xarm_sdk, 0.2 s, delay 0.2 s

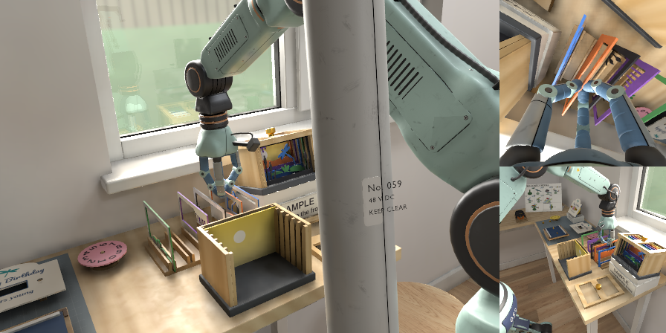R 514 230 116, 2 -3 -100, -32 95 -3, 0, tips 0 -9 146, 6 5 145, -6 5 145. Base. Camera -315 333 461, 92 -19 -33, -22 -97 -6
arm.set_servo_cartesian([514.4, 229.9, 115.6, -178.2, 0.3, -161.2])
arm.set_gripper_position(0)
arm.move_thumb(0.0, -8.9, 146.2)
arm.move_index(5.6, 4.8, 145.4)
arm.move_middle(-6.1, 4.9, 144.9)
base.move(0.0, 0.0, 0.0)

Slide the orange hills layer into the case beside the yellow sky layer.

arm.set_servo_cartesian([511.6, 229.9, 202.8, -178.6, 0.6, -162.7])
arm.set_gripper_position(14)
arm.move_thumb(0.0, 5.3, 138.4)
arm.move_index(-9.8, -6.2, 133.8)
arm.move_middle(8.3, -5.0, 134.4)
base.move(-0.1, -0.1, 0.0)
